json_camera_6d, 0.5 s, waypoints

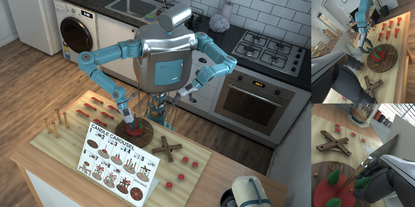R -148 137 1626, 5 67 74, 37 68 -64, 21, tips 15 29 124, 24 64 125, 6 66 125. L 156 -9 1563, -8 70 71, 93 -21 31, 96, tips 15 12 123, 21 -106 124, 4 -106 125. Base. Camera 2264, 8 -71 -70
{"right": {"position": [-0.148, 0.137, 1.626], "rotation": [0.929, -0.304, 0.211, 0.367, 0.678, -0.637], "gripper": 0.021, "thumb": [0.015, 0.029, 0.124], "index": [0.024, 0.064, 0.125], "middle": [0.006, 0.066, 0.125]}, "left": {"position": [0.156, -0.009, 1.563], "rotation": [-0.360, -0.681, 0.637, 0.930, -0.205, 0.306], "gripper": 0.096, "thumb": [0.015, 0.012, 0.123], "index": [0.021, -0.106, 0.124], "middle": [0.004, -0.106, 0.125]}, "base": [0.000, 0.000, 0.000]}

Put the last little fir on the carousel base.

{"right": {"position": [-0.145, 0.147, 1.636], "rotation": [0.926, -0.311, 0.213, 0.373, 0.676, -0.635], "gripper": 0.006, "thumb": [0.016, 0.039, 0.122], "index": [0.023, 0.060, 0.124], "middle": [0.006, 0.062, 0.124]}, "left": {"position": [0.156, -0.009, 1.563], "rotation": [-0.360, -0.681, 0.637, 0.930, -0.205, 0.306], "gripper": 0.096, "thumb": [0.015, 0.012, 0.123], "index": [0.021, -0.106, 0.124], "middle": [0.004, -0.106, 0.125]}, "base": [0.000, 0.000, 0.000]}
